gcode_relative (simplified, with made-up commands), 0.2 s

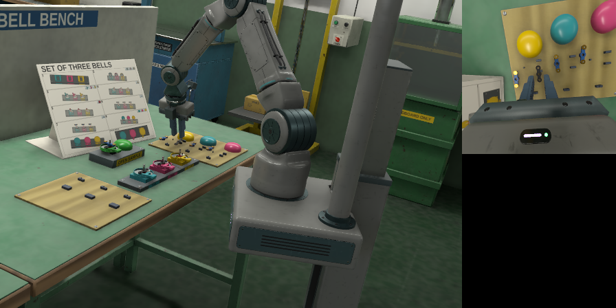R 372 -417 42, -14 -27 -95, -89 45 0, 20. Base. Camera 225 1330 595, -2 -95 -32, -99 -3 15

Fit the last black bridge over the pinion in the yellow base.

G91 G1 X-1.5 Y-2.4 Z-9.2 A0.0 B0.0 C0.5 S20.0
